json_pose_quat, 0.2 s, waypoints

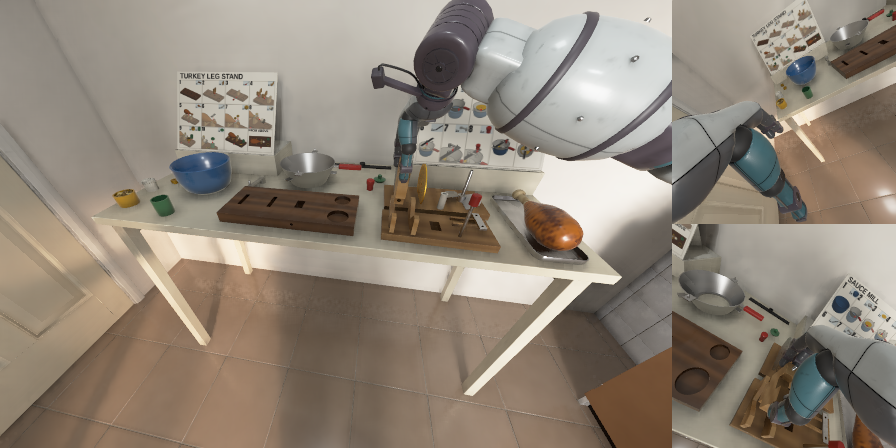R 782 -163 184, -1 0 -100, 98 -19 -1, 67, tips 22 13 153, 34 100 155, 9 100 155. L 470 690 238, 0 0 -100, -100 0 0, 119, tips 21 14 152, 30 -130 154, 6 -130 154. Base. Head 0 36. Camera 266 0 394, 80 0 -60, 0 -100 0
{"right": {"position": [0.782, -0.163, 0.184], "rotation": [0.003, -0.771, -0.637, 0.003], "gripper": 0.067, "thumb": [0.022, 0.013, 0.153], "index": [0.034, 0.100, 0.155], "middle": [0.009, 0.100, 0.155]}, "left": {"position": [0.470, 0.690, 0.238], "rotation": [0.001, 0.707, -0.707, -0.001], "gripper": 0.119, "thumb": [0.021, 0.014, 0.152], "index": [0.030, -0.130, 0.154], "middle": [0.006, -0.130, 0.154]}, "base": [0.000, 0.000, 0.000], "head": [-0.001, 0.637]}

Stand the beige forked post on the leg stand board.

{"right": {"position": [0.798, -0.095, 0.178], "rotation": [0.002, -0.771, -0.637, 0.001], "gripper": 0.052, "thumb": [0.023, 0.030, 0.152], "index": [0.033, 0.092, 0.154], "middle": [0.008, 0.092, 0.153]}, "left": {"position": [0.469, 0.690, 0.238], "rotation": [0.000, 0.707, -0.707, 0.000]}, "head": [0.001, 0.637]}
